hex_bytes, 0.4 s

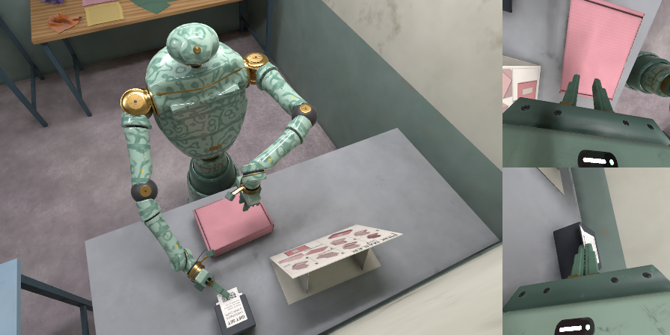R -82 1157 205, 81 19 -55, 8 -97 -22, 0. L -19 1018 498, -16 98 -7, -41 0 91, 25. Base. Camera 2039, 1 84 55, 100 -1 0

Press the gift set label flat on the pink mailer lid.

8238897D2800800800FAA800800800800800800C5D800800800
